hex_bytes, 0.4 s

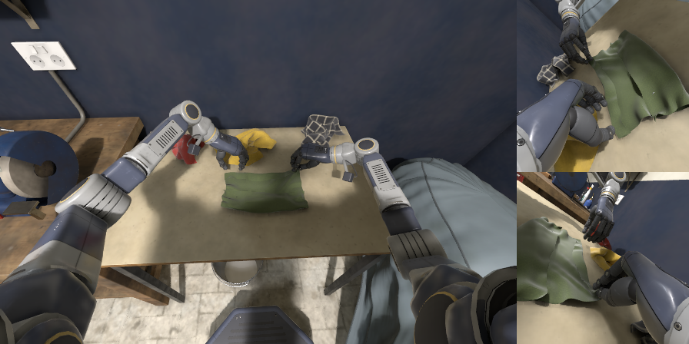R 133 566 495, -47 87 14, -82 -49 28, 0, tips 13 41 124, 24 45 124, 3 50 127, -12 47 121, -28 49 109. L -90 548 483, 0 100 0, -100 0 -6, 38, tips 15 -20 124, 21 -73 125, 4 -73 125, -13 -74 121, -27 -76 109. Base. Head -3 50. Camera 1401, 0 77 64, 100 0 0

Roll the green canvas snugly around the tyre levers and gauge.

7CC82B76D9459CD8EAFFF8008008008008008008008008008008008008008008008008008008008008009A1800800800800800800800800800800800800800800800800800800800800
